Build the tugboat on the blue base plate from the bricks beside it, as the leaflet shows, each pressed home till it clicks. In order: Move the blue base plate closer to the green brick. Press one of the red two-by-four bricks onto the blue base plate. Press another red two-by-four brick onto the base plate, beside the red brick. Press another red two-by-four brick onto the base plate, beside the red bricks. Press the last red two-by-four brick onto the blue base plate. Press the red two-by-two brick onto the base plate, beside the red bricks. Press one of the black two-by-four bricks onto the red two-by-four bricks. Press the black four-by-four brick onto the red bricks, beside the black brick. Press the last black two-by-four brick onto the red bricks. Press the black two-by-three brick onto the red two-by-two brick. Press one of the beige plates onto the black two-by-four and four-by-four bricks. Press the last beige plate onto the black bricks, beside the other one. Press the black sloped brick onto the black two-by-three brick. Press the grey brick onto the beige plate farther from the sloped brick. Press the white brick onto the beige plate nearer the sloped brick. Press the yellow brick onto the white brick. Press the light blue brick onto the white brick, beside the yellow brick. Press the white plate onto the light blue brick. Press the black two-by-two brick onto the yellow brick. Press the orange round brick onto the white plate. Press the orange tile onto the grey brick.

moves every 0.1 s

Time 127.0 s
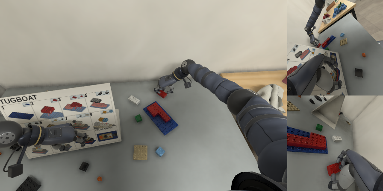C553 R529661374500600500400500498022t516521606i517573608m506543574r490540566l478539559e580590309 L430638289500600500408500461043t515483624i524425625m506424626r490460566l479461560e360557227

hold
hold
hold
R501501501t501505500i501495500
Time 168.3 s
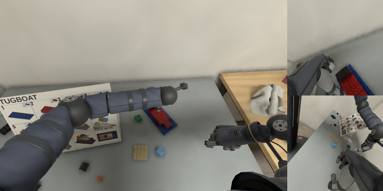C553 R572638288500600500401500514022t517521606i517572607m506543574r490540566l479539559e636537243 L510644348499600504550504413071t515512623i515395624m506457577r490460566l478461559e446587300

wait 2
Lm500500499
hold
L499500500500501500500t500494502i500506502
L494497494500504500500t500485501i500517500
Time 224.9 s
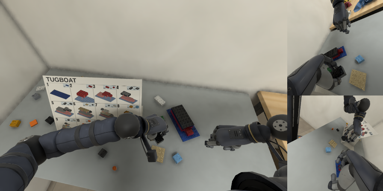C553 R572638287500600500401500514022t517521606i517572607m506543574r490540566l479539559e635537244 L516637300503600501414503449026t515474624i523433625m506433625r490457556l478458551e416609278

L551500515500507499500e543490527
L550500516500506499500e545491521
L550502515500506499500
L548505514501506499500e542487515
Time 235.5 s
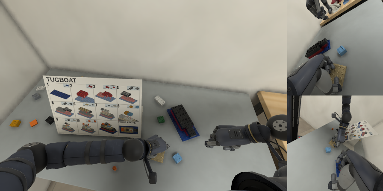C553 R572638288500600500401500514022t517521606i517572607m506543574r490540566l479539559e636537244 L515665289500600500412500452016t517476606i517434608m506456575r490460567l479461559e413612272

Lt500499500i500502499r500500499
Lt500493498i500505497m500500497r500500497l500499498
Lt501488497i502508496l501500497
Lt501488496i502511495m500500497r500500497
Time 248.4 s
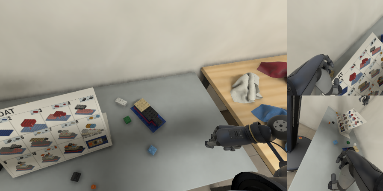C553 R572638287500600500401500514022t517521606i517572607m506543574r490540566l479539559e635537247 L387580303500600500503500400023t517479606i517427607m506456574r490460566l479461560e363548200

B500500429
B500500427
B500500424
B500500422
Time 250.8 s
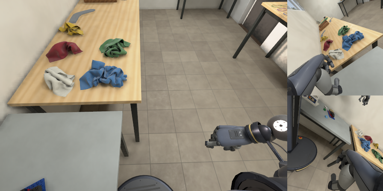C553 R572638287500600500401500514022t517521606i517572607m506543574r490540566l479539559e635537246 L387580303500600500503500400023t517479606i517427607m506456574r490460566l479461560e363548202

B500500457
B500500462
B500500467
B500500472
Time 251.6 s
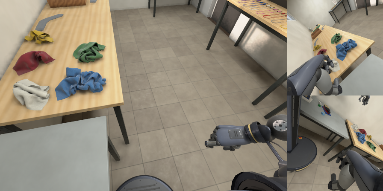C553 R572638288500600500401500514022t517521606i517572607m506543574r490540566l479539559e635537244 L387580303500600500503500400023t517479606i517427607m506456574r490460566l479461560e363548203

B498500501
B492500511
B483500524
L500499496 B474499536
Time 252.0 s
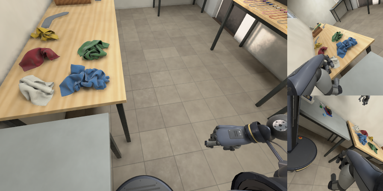C553 R572638287500600500401500514022t517521606i517572607m506543574r490540566l479539559e636537242 L387580302500600500503500400023t517479606i517427607m506456574r490460566l479461560e363548206

R499498497 B466499547
L499498496 B459498555
R500500499 L500499498 B453498562
B448497568
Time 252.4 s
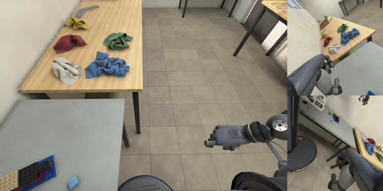C553 R572638288500600500401500514022t517521606i517572607m506543574r490540566l479539559e636537243 L387580302500600500503500400023t517479606i517427607m506456574r490460566l479461560e363548209

L501499498 B445496573
B443496576
B443496574
B444496573
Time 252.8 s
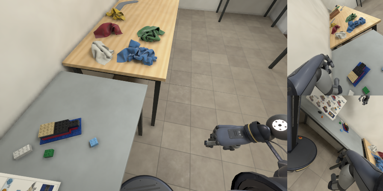C553 R572637288501600500401500514022t517521606i517572607m506543574r490540566l479539559e636537243 L386580302500600500503500400023t517479606i517427607m506456574r490460566l479461560e363548210

B447496570
B451497563
B457498555
B464498548
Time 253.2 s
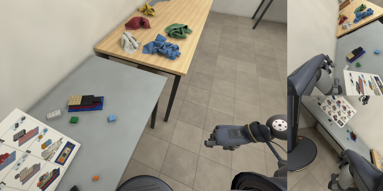C553 R572638288500600501401500514022t517521606i517572607m506543574r490540566l479539559e636537244 L386580302500600500503500400023t517479606i517427607m506456574r490460566l479461560e363548208

B471498539
L501501503 B479499527
L501501503 B488499513
R501500501 L501501504
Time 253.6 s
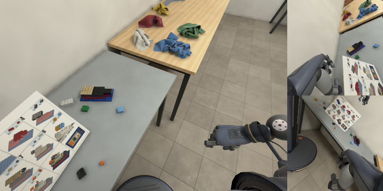C553 R572637288500600501401500514022t517521606i517572607m506543574r490540566l479539559e636537245 L387580303500600501503501400023t517479606i517427607m506456574r490460566l479461560e363548204

hold
hold
hold
L500499498
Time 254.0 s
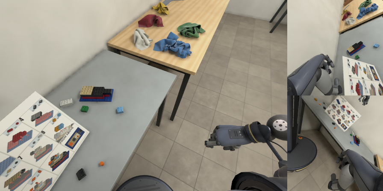C553 R572637287500600500401500514022t517521606i517572607m506543574r490540566l479539559e636537243 L387580303500600500503500400023t517479606i517427607m506456574r490460566l479461560e363548203

hold
hold
hold
L499488500500499500500
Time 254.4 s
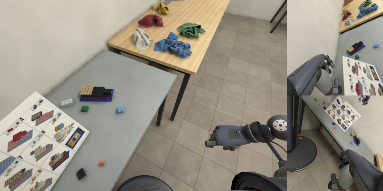C553 R572637287500600500401500514022t517521606i517572607m506543574r490540566l479539559e635537243 L387579302500600500504500400023t517479606i517427607m506456574r490460566l479461560e363548203

L497475498500497500500
L493466495500495500500
L487461491500494500500
L477464485500494500500
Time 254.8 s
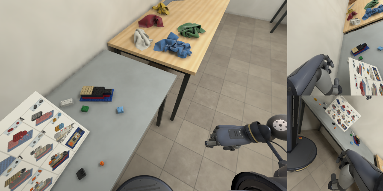C553 R572637287500600500401500514022t517521606i517572607m506543574r490540566l479539559e635537244 L382564300500600501511501401023t517479606i517427607m506456574r490460566l479461560e362548205

L467470478500493500500
L460480473499492500500
L456490471499492500500e506505478
L456501472500491500500
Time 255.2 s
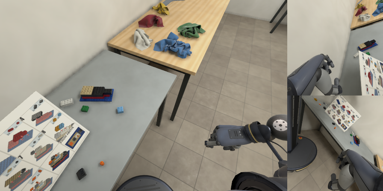C553 R572637288500600500401500514022t517521606i517572607m506543574r490540566l479539559e635537244 L364557288500600500523500403023t517479606i517427607m506456574r490460566l479461560e365549198

L456510473500491500500
L458518473499491500500
L461524474500490501500
L465531477500490501500e515506476
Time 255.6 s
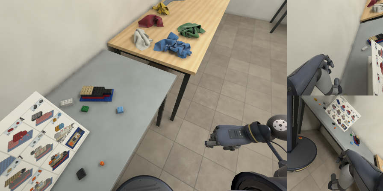C553 R572637288500600500401500514022t517521606i517572607m506543574r490540566l479539559e636537244 L346566276500600500538500407023t517479606i517427607m506456574r490460566l479461560e371551185

L467537479500490501500e514507478
L471541482500490500500e513505481
L474543483500490500500e511504485
L476544484500490501500e510504487
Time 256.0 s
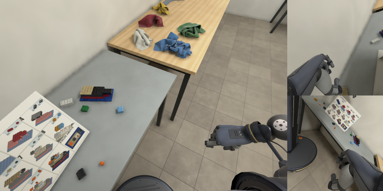C553 R572637287500600500401500514022t517521606i517572607m506543574r490540566l479539559e636536243 L333584268500600500551500414023t517479606i517427607m506456574r490460566l479461560e376552177

L478546485500490501500e508503490
L479546486500490500500e506504493
L479547487500490500500e503506497
L479547487500490501500e502505498
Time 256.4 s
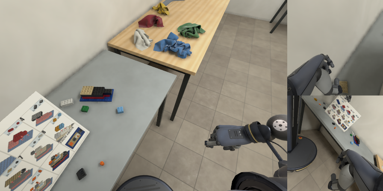C553 R572638288500600500401500514022t517521606i517572607m506543574r490540566l479539559e635537244 L324605262501600500564499423023t517479606i517427607m506456574r490460566l479461560e379555174

L479548486500490501500e499506502
L479547486500491501500e498506503
L479547487500491500500e496507506
L479547487500491500500e494508509
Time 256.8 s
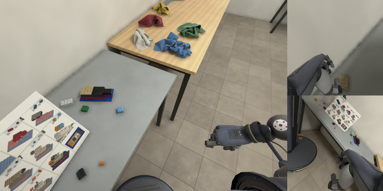C553 R572637288500600500401500514022t517521606i517572607m506543574r490540566l479539559e635537244 L314627256501600500574499433023t517479606i517427607m506456574r490460566l479461560e377558176

L479546487500492501500e493509511
L481545488500493501500e492509513
L483543489500493501500e492511515
L486539491500494501500
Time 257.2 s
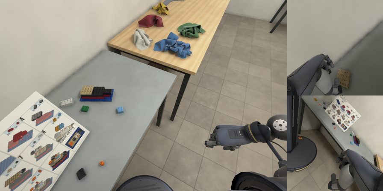C553 R572638288500600500401500514022t517521606i517572607m506543574r490540566l479539559e636537244 L306647250500600500581500441023t517479606i517427607m506456574r490460566l479461560e374562182

L490534494500495500500
L493529496500496500500
L495523498500497501500e498513509
L497517498500498501500e506524500
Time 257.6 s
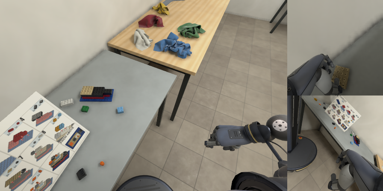C553 R572638287500600500401500514022t517521606i517572607m506543574r490540566l479539559e636537244 L303659249500600500584500445023t517479606i517427607m506456574r490460566l479461560e371567188

L500513499e510529496
L502508499e508521497
L501502500e503508499
Le501501499
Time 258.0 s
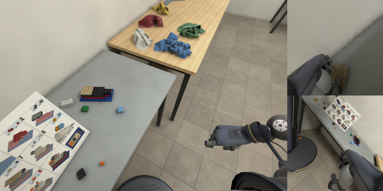C553 R572638288500600500401500514022t517521606i517572607m506543574r490540566l479539559e636537244 L304662249500600500584500446023t517479606i517427607m506456574r490460566l479461560e374575187

hold
hold
L500502499
L500505500500499499500
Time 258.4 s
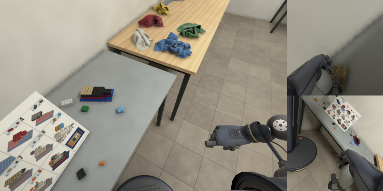C553 R572637288500600500401500514022t517521606i517572607m506543574r490540566l479539559e635537244 L304662249500600500584500446023t517479606i517427607m506456574r490460566l479461560e374575187

L500506500e504511501
L500506500e508518499
L500505500e507514499
L500504500e503508501
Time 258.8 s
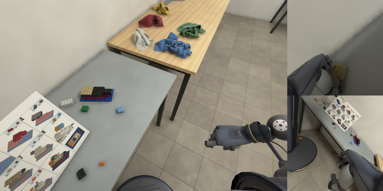C553 R572637288500600500401500514022t517521606i517572607m506543574r490540566l479539559e635537244 L304664249500600500585500447022t517479606i517427607m506456574r490460566l479461560e376580187

hold
hold
Lt500496500i500503501
Lt500495500i500504501
Li500504501
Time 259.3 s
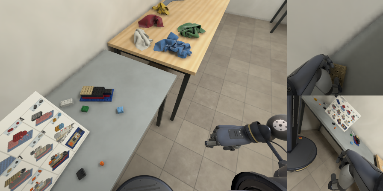C553 R572637288500600500401500514022t517521606i517572607m506543574r490540566l479539559e635537244 L304665249500600500585500447019t517477606i517430607m506456574r490460566l479461560e377581187

Li500505500
Lt500503500i501505500
L500502500i501505500
Lt500499500i500502499
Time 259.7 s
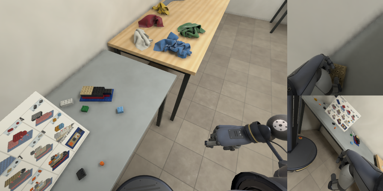C553 R572637288500600500401500514022t517521606i517572607m506543574r490540566l479539559e635537244 L304665249500600500585500447017t517477606i518434608m506456574r490460566l479461560e376581187

Lt501493499i501505498m500500498r500500498l500500498
Lt501489497i502509495m500500497r500500497l501500497
Lt501489497i502511495m500500497
Lt501488496i502513494m500500497r500500497l501499497
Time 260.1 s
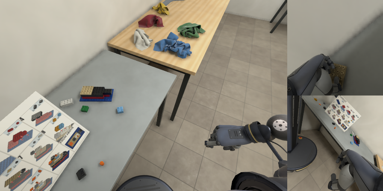C553 R571638288500600500401500514022t517521606i517572607m506543574r490540566l479539559e635537244 L304665249500600500585499447016t517475607i518433608m506456571r490460563l479461557e376581187

Lm500500497r500500497
Lm500500497l500500498
Lm500500497r500500497l500500498
hold
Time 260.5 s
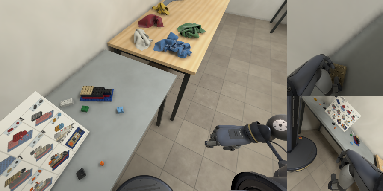C553 R571638288500600500401500514022t517521606i517572607m506543574r490540566l479539559e635537244 L304665249501600500584499446015t517475607i517433608m506456567r490460560l479460554e376581187

Lm500500497r500499497l500499498
hold
L500500500m500500497r500499498l500499498
L500494500
L500485501
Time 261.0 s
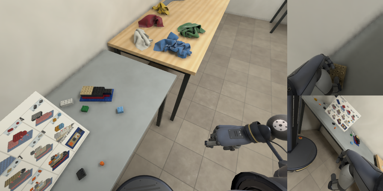C553 R572637287500600500401500514022t517521606i517572607m506543574r490540566l479539559e636537244 L304664249501600500584499446015t517475607i517433608m506456564r490459557l478459552e377580186

L501474503t501488495m500499499r499499499l500499499
L504465506500501500500
L508461515e501489492
L512461525500501500500r500498499e499492497
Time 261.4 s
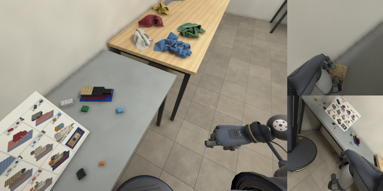C553 R572637288500600500401500514022t517521606i517572607m506543574r490540566l479539559e635537244 L306650252500600500584500446016t517475607i517433608m506455563r490458556l478458551e377575183

L517466533500502500500e496492502
L520472539e492494509
L522478543500501499500e489495515
L523483545500502499500e487494520
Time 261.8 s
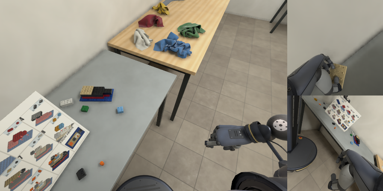C553 R572637288500600500401500514022t517521606i517572607m506543574r490540566l479539559e635537244 L314636269500600500583500444016t517475607i517433608m506455563r490457556l478458551e374572186

L524488546e485491524
L524490546500501500500e482482528
L524491546501502500500e480471533
L524492547e480464540
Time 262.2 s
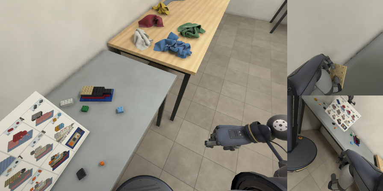C553 R572637288500600500401500514022t517521606i517572607m506543574r490540566l479539559e636537244 L325632289500600500581500442016t517475607i517433608m506455563r490457556l478458551e366564199

L524492547500502500500e483466544
L525492547e487474546
L525493547500502499500
L525493547
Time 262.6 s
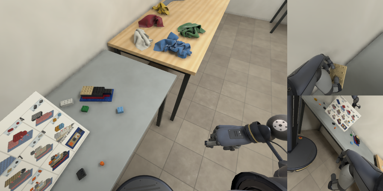C553 R572638287500600500401500514022t517521606i517572607m506543574r490540566l479539559e635537244 L336629310501600500580499440016t517475607i517434608m506455563r490457556l478458551e360552219

Re500501500 L524492546500502500500e499491544
L525491546e502494543
L525493546500502500500e505493545
L525491547501502500500e508491546
